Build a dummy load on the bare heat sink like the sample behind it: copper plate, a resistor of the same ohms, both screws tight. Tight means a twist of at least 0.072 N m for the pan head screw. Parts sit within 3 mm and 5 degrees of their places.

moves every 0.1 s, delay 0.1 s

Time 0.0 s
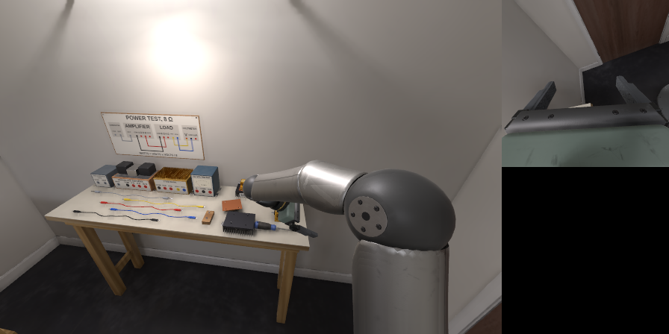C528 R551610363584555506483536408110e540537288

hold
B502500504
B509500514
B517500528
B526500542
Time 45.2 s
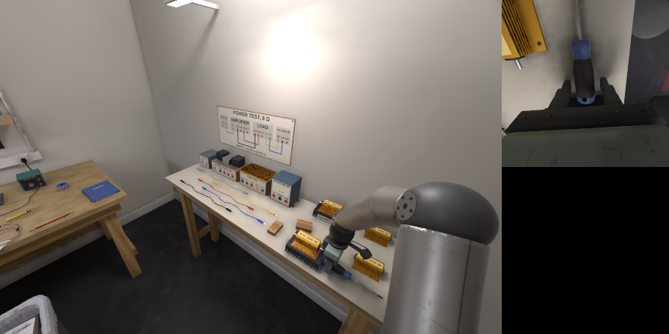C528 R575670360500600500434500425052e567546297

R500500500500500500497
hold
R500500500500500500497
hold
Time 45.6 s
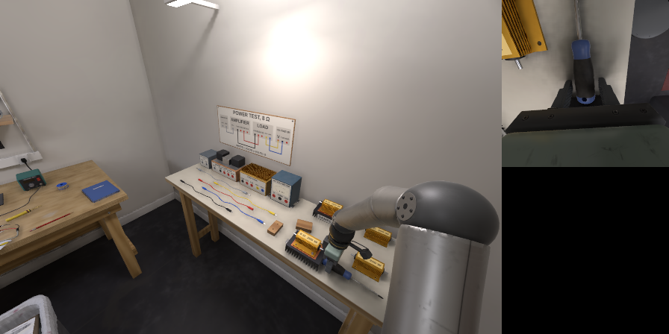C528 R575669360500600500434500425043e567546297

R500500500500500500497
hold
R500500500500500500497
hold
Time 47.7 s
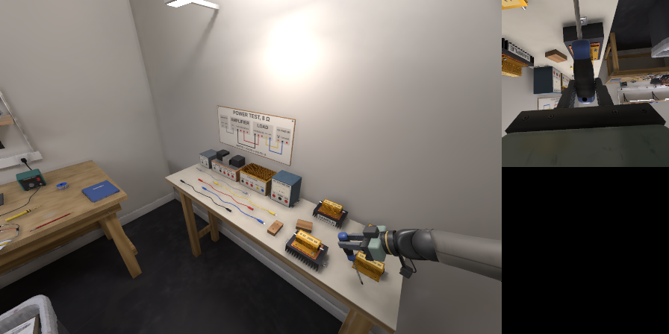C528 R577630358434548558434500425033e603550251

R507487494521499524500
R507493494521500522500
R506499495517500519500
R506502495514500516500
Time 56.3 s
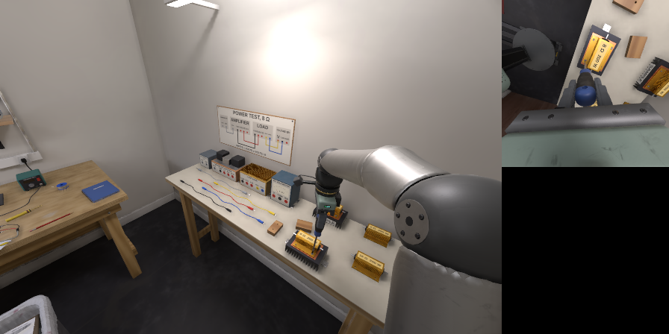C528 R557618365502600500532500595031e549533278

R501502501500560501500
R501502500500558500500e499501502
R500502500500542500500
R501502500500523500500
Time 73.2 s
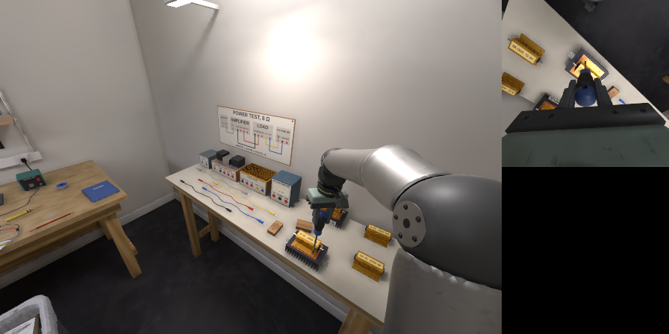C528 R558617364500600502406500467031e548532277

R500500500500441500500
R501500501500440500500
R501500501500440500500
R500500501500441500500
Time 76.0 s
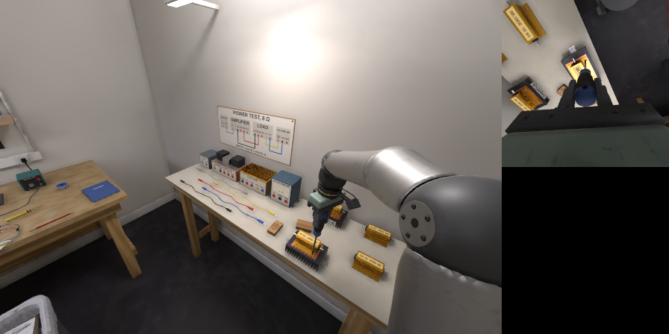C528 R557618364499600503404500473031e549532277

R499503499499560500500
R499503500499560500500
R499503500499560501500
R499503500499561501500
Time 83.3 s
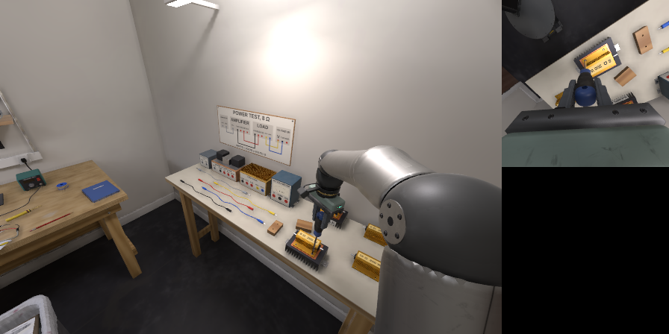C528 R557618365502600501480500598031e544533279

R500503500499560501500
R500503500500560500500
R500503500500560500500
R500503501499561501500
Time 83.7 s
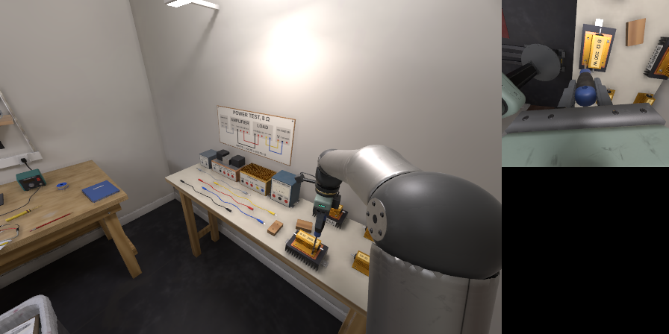C528 R557618365502600499555500584031e542533280

R501503501499560501500
R500503500500560500500
R500503500500545500500
R500503500500521500500
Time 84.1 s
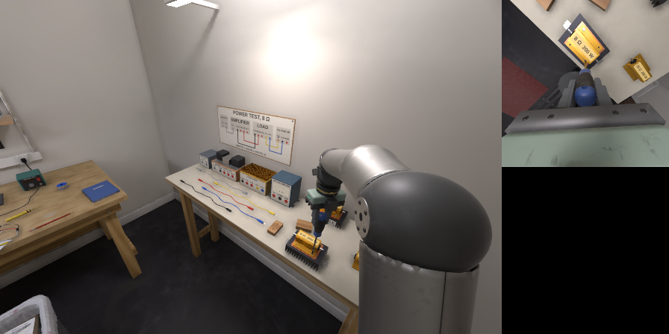C528 R557618365500600498600500501031e539534282

hold
hold
R500502500
R500499500
R500495500500497500500
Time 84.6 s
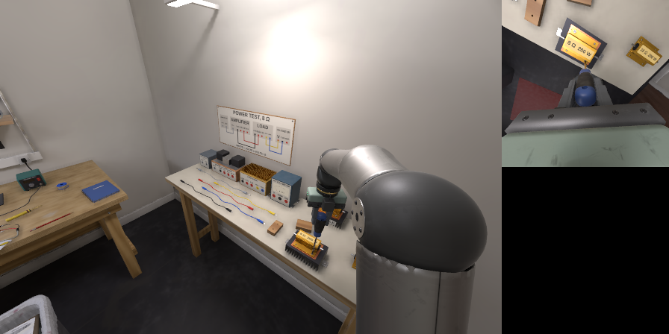C528 R557618365500600498600500491031e539534281

R500495500500479500500
R499497500500459500500
R499499500500450500500
R499500500500449500500
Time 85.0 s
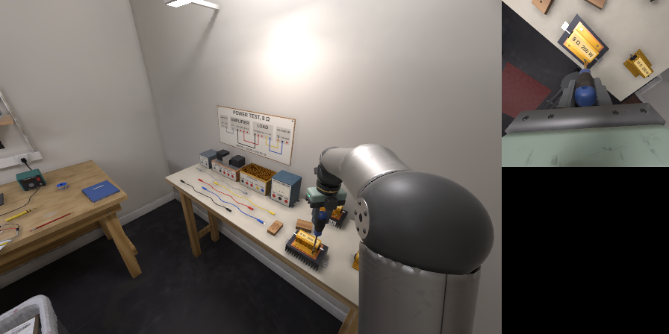C528 R557617365500600498595500533031e540533280

R500500500500449500500
R500500499500448500500
R499499499500448500500
R499499499500448500500
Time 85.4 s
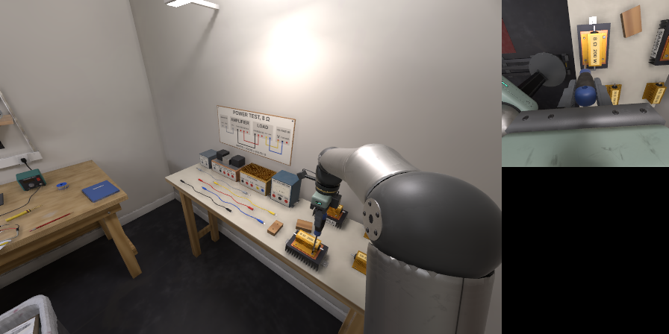C528 R557617365502600499544500590031e542533279

R500500499500449500500
R501500499500449500500
R500500500500448500500
R500500500500448500500
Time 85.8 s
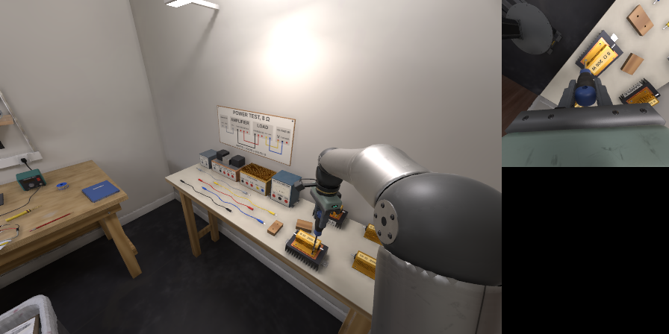C528 R557617364502600501468500595031e544532278

R500500499500449500500
R501500499500448500500
R501500499500448500500
R501500500500452500500
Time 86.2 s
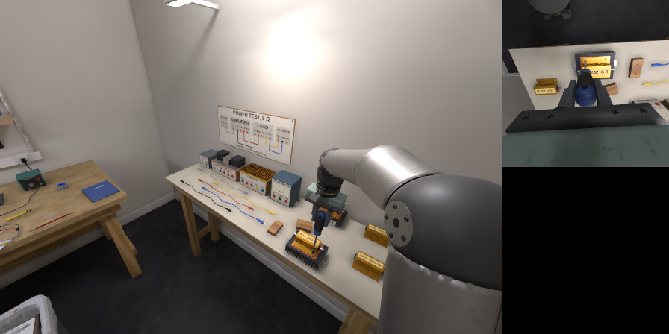C528 R557617364501600502410500544031e546532277

R500504500500470499500
R500507500500493499500
R500505500500521500500
R500503500499543501500
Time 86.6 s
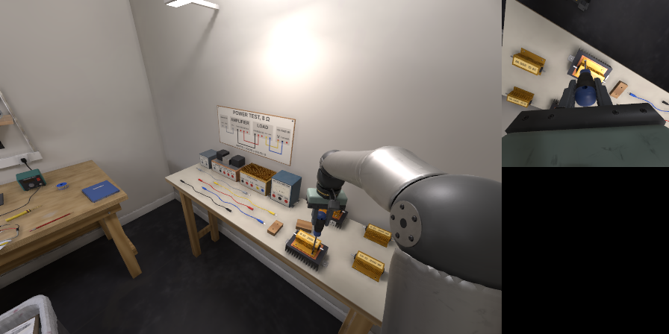C528 R557618364501600503401500515031e546532277

R499503500499552500500
R499503500499553500500
R500503500499554500500
R500503500499554501500
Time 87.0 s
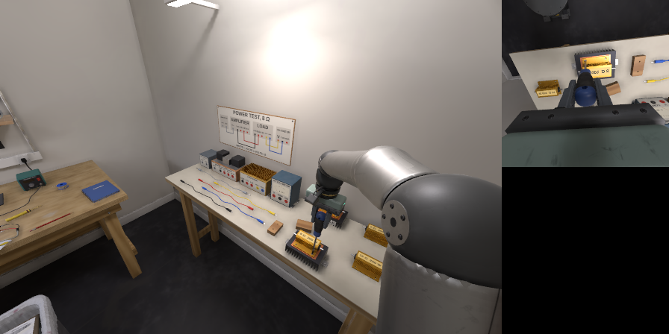C528 R557618365502600502438500579031e544533278

R500503500500555500500
R500503500500555500500
R500503501499555500500
R500503501499552500500
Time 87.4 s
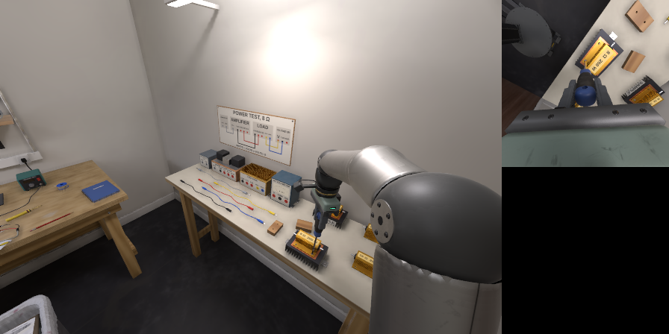C528 R557618365502600500512500599031e542533280

R500503500500534500500
R500503499500515500500
hold
hold
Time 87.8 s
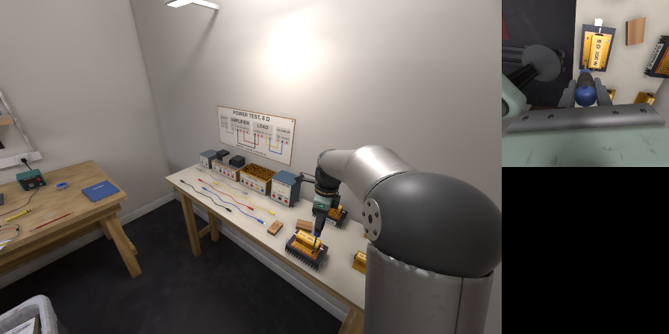C528 R557618365502600499547500588031e541533280

R501496500500496501500
R501487500499487501500
R500476500499473500500
R499471501500461500500
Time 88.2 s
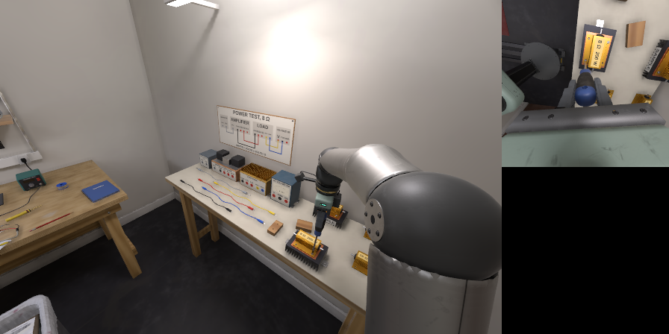C528 R557616365501600499539500592031e542533279

R499474503500454500500
R500482506499451500500
R499491508499450500500
R499497509499449500500
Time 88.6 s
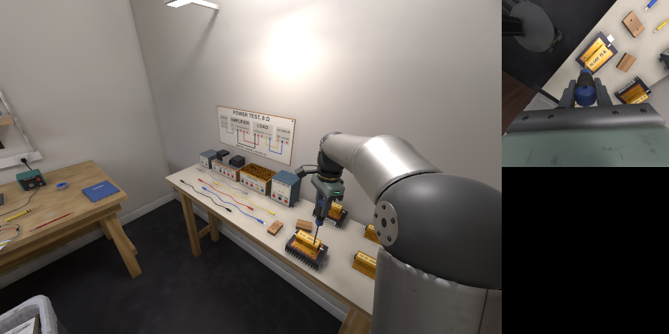C528 R557605367502600500465501594031e544533279

R499499509499448500500
R499500510499448501500
R499500510499448501500
R499501510499448500500
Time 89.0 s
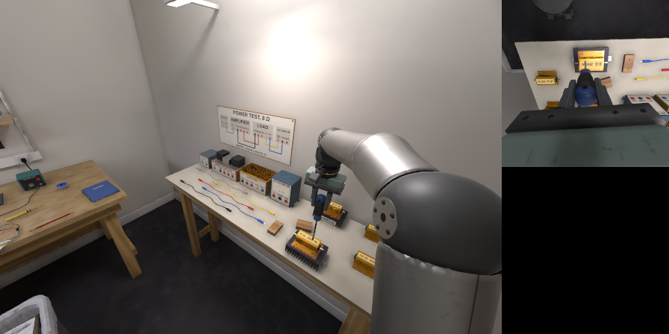C528 R556605371501600499409501542031e546534283

R499500509499448500500
R499500509499448501500
R499500509500448501500
R498500509500448501500
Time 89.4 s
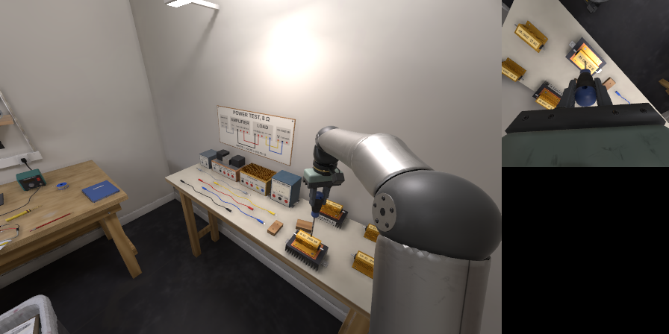C528 R556605375501600499407500464031e549536286

R499500509499449500500
R499500509499448500500
R499500508500448501500
R500499509500448501500e513506507
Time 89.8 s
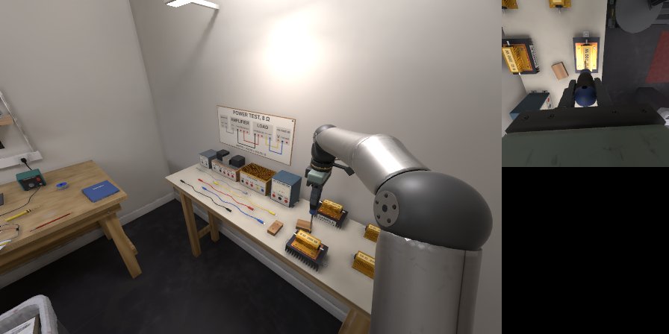C528 R555605378501600498451499413031e551538289

R499500509500448501500
R499500509500449501500
R499500508500449501500
R499500509500448501500
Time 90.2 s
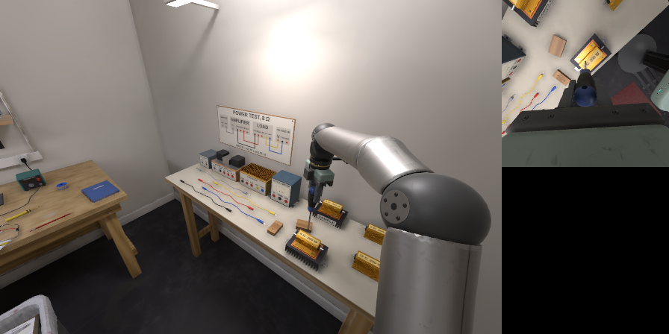C528 R555605382500600499527499404031e556541293

R500500509499448501500
R500501508500450501500
R500504507500456501500
R499506505500463501500
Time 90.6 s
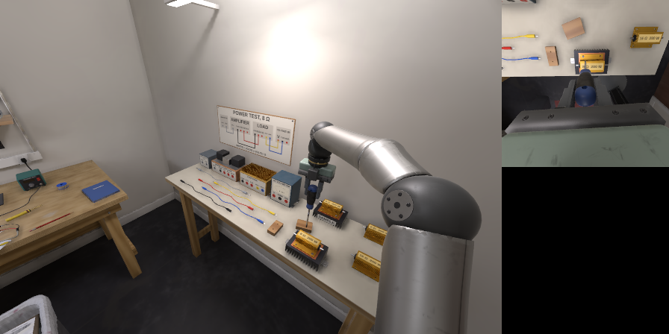C528 R555605386500600498587499450031e560544297

R498511504500473500500
R499514502500481500500
R499515501500489500500
R499514500
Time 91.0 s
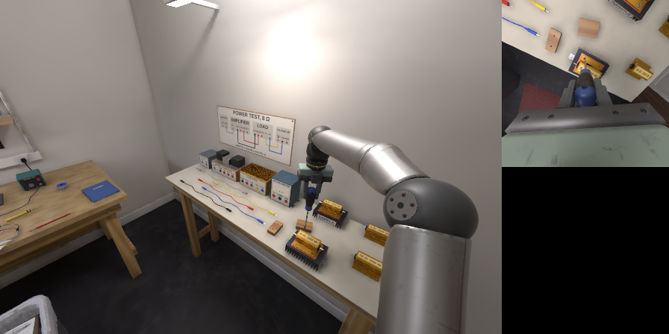C528 R554610388500600498600500494031e563547299

R499510499
R500506499500500500500
hold
hold
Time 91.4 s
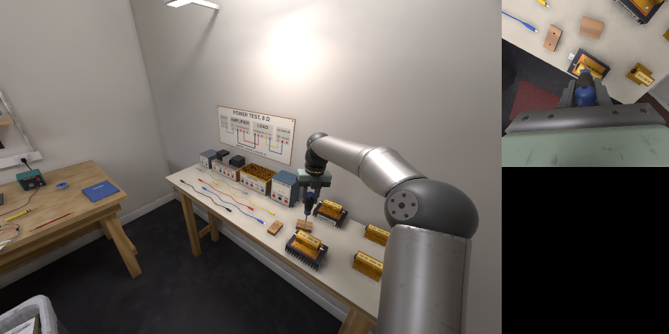C528 R554614388500600498600500496031e564547299

hold
R499502500
R499505500
R499506500
R500505500
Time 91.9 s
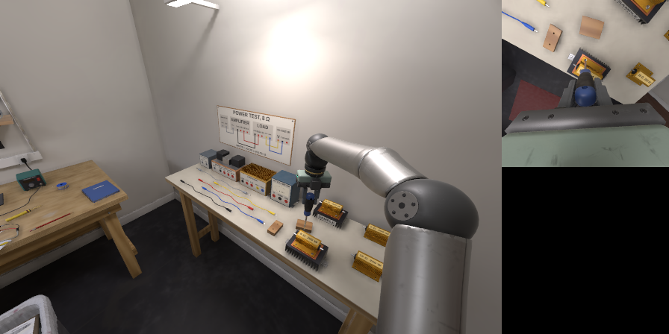C528 R554616388500600498600500496031e564547299

R500505500
R501504500500504500500
R501503500500525500500
R501503500500547500500
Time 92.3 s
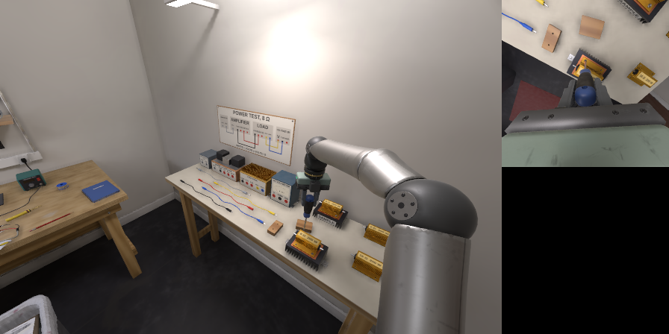C528 R554617388500600498599500489031e563547300

R500503500500557500500
R500503500500559500500
R500503500500560500500
R500503499500560500500
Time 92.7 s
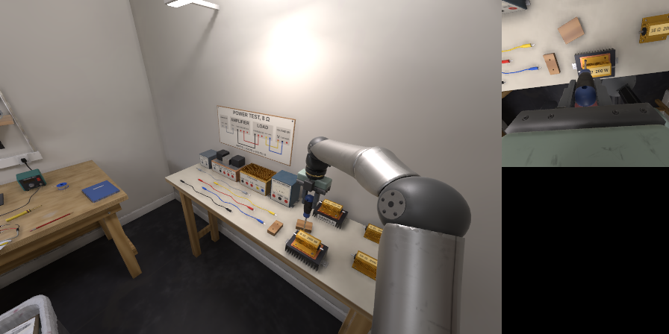C528 R554617388498600499557500418031e558545299

R500503499500560500500
R499502499500559500500
R499502500499560500500
R499502500499560500500
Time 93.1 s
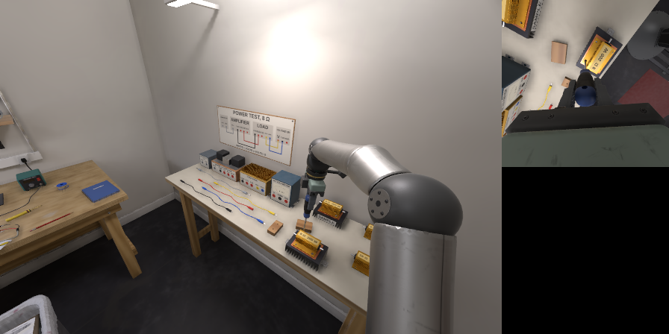C528 R554618387498600501471500404031e553543298

R499502499500560500500
R499502499500559500500
R499502500500559500500
R499502500499560500500
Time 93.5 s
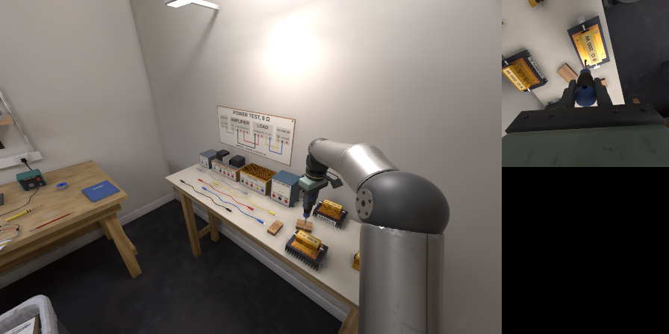C528 R554618387499600502407500463031e548542297

R498502500500559500500
R498502500500559500500
R499502501500560500500
R499502501500560501500
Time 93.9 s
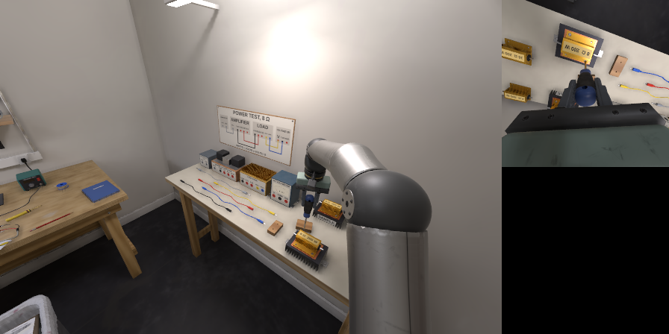C528 R553618387501600502413500550031e543543298

R499502501500559501500
R499502501500559500500
R499502501500560500500
R499502501500560500500
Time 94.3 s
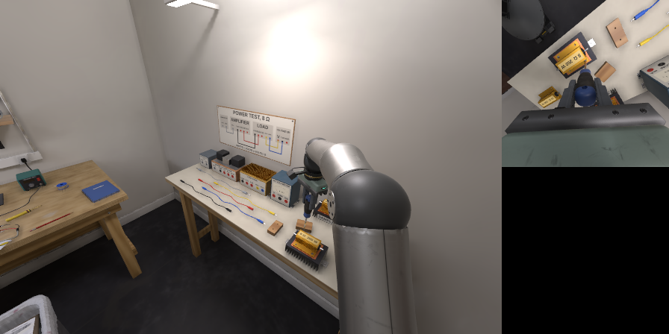C528 R553618387502600500484500599031e538544299

R499502501500560500500
R500502501500560500500
R500502501500559500500
R500502501500559500500
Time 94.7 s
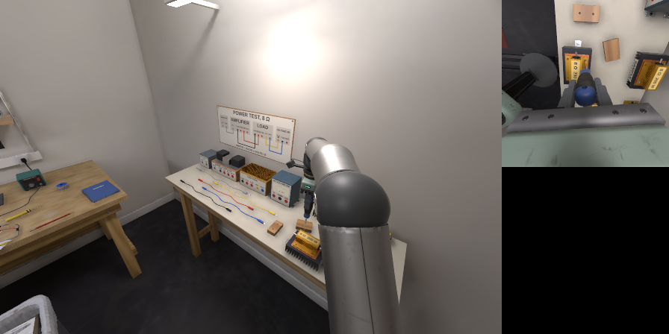C528 R553618388501600499560500580031e535545301

R500502501500560500500
R500502500500556500500
R500502500500534500500
R499502500500512500500
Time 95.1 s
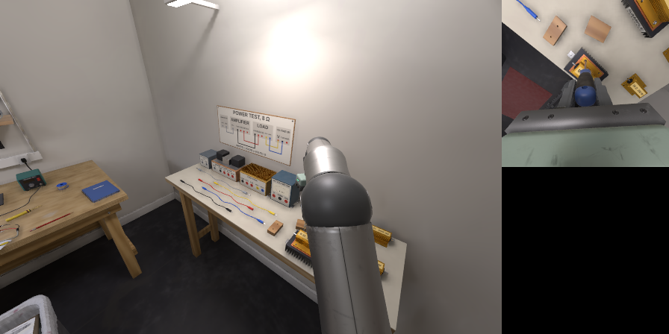C528 R554618388500600498600500506031e530547302

hold
hold
R499498501
R499495501500496500500
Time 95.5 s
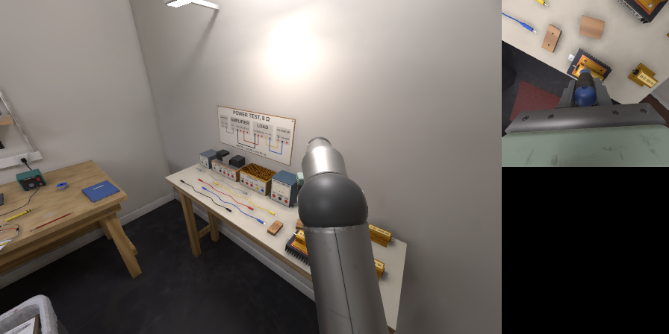C528 R554618388500600498600500495031e530547302

R499495500500475500500
R499498499500452500500
R500500500500443500500
R500500500500442500500
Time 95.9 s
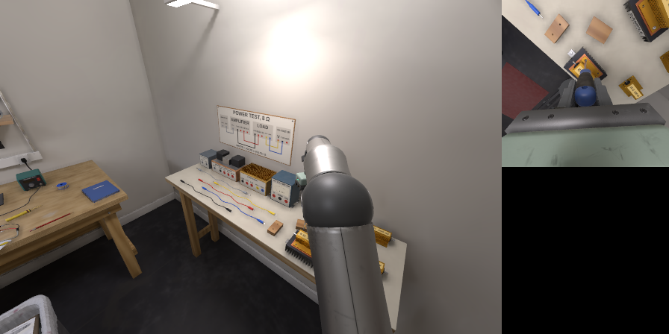C528 R553616388501600498591500542031e533546301

R500499499500441500500
R499499499500441500500
R499500499500441500500
R500500499500441500500
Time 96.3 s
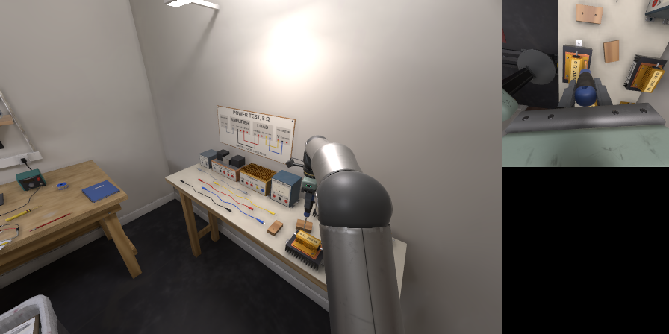C528 R553616387502600500524500597031e537544299

R500500499500441501500
R501500499500441500500
R501499499500441500500
R500499499500441500500
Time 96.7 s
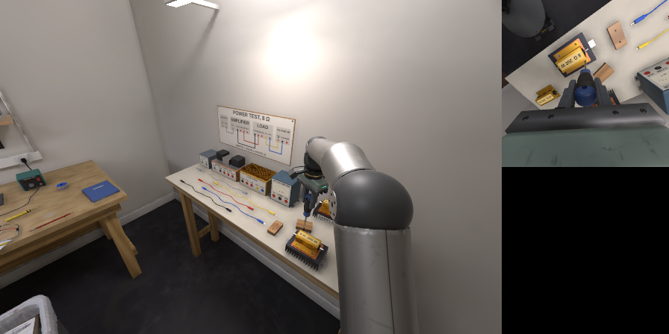C528 R553616387502600501439500579031e542542297

R501500500500441500500
R501500500500441500500
R501500500500441500500
R501500500500441500500
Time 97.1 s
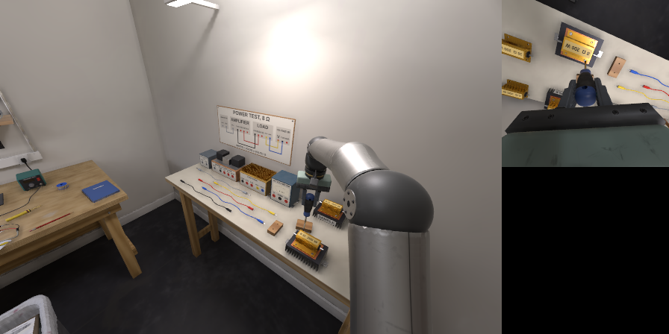C528 R554616387500600502401500513031e546542297

R501500500500441499500
R501500500500441499500
R500500500500441500500
R501500501500441500500
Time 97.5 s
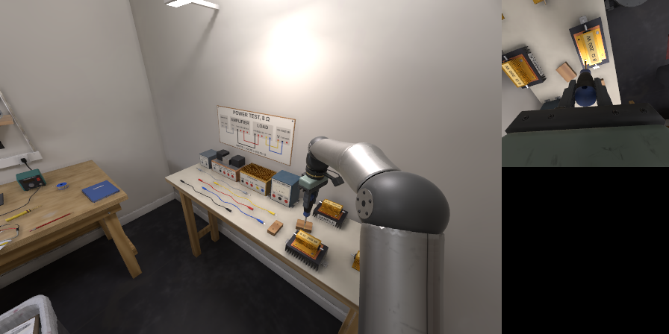C528 R554616387499600501436500423031e552543297

R500500501500441500500
R500500501500441500500
R500500501500441500500
R500500501500441500500
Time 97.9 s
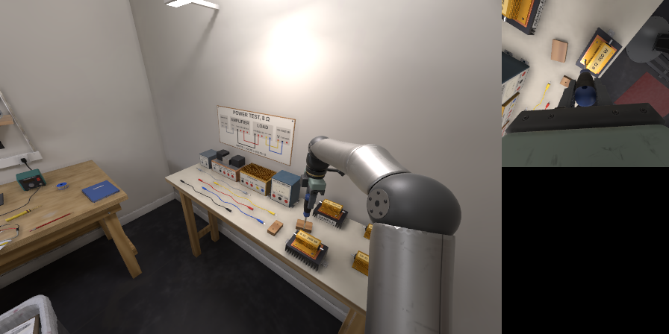C528 R554616387498600500521500402031e557545298

R499499501500441500500
R499500501500441500500
R499500500500441500500
R499500500500445500500
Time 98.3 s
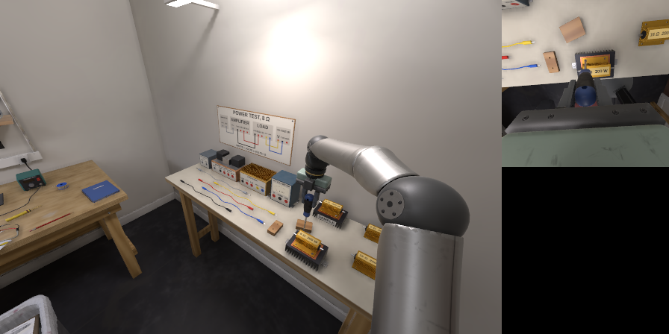C528 R554616388500600498589500455031e562546299

R500504500500465501500
R500507500500492501500
R500505500500523500500
R500503500500547500500
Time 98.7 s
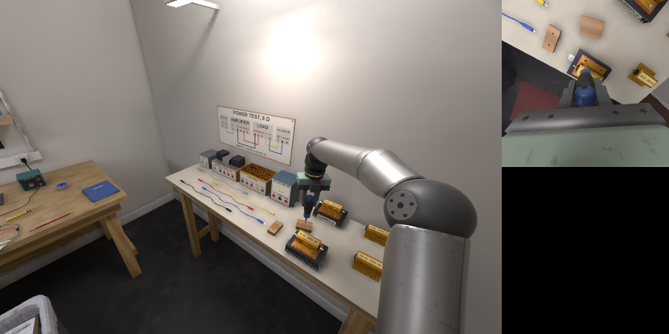C528 R554618388499600498599500489031e563547300

R500503500500558500500
R500503500500561500500
R500503499500560500500
R500503499500560500500
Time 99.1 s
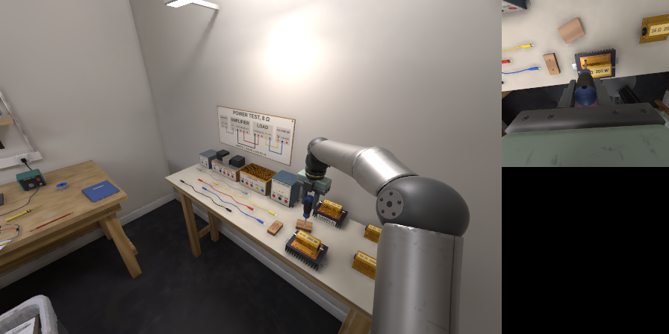C528 R554618388499600499557500418031e558545299

R500503499500560500500
R500503500499560500500
R500503500499561501500
R499503499500561500500
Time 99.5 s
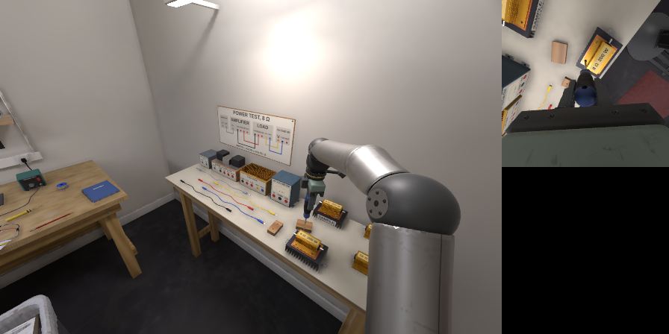C528 R554618387498600501483500401031e554544298

R498503499500560500500
R499503499500560500500
R499503500500561501500
R499503500500561501500
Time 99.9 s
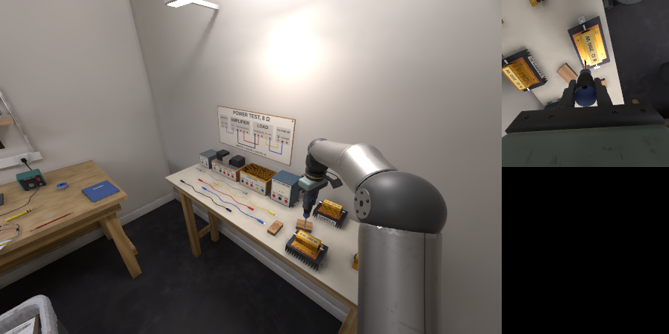C528 R554618387500600502407501463031e548542297

R498503500500560501500
R498503501500560501500
R499503501500561501500
R499503501500561501500
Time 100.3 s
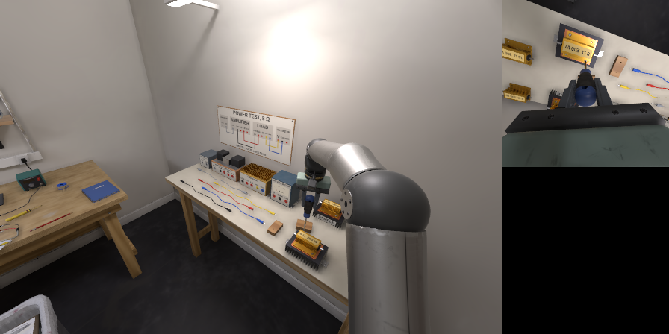C528 R553618387501600501413500549031e543543298

R499503501500561500500
R499503501500560500500
R499503501500560500500
R500503501501561500500
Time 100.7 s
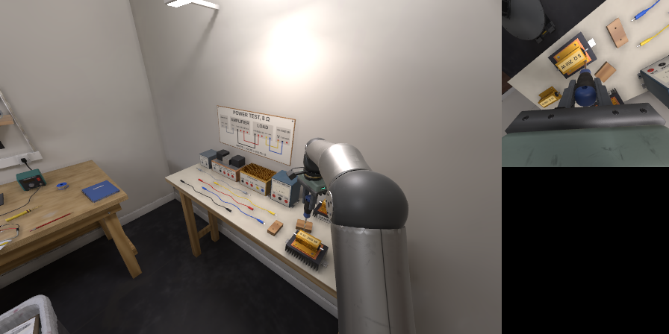C528 R553618387502600500484500599031e538544299

R500503501500561500500
R500503501500560500500
R500503501500560500500
R500503501500561500500
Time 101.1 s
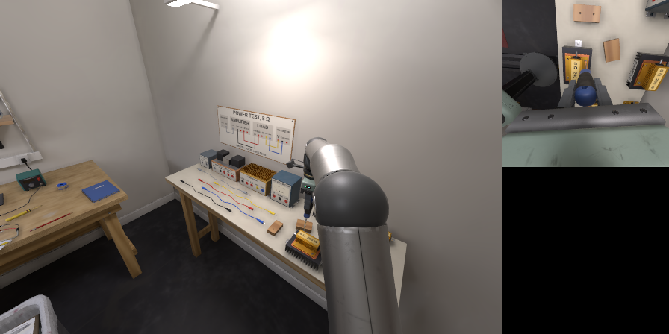C528 R553618388501600498568500574031e533545301

R500503501500560500500
R500503500500556500500
R500503500500536500500
hold
